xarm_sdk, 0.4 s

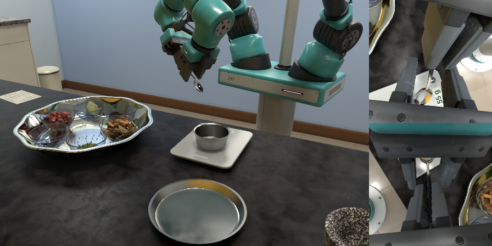R 623 -35 198, 29 60 -75, 96 -17 24, 8. L 634 1 178, -13 -49 -86, -96 26 0, 36. Camera 1319 566 419, -69 -60 -41, -65 76 0
right.set_servo_cartesian([622.6, -35.1, 198.0, 162.4, -38.4, 91.0])
right.set_gripper_position(75)
left.set_servo_cartesian([634.3, 0.8, 178.2, 180.0, -30.4, -105.3])
left.set_gripper_position(327)

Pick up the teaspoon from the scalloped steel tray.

right.set_servo_cartesian([622.8, -35.2, 198.2, 162.4, -38.4, 91.0])
right.set_gripper_position(4)
left.set_servo_cartesian([639.7, 29.5, 207.1, 180.0, -30.1, -104.7])
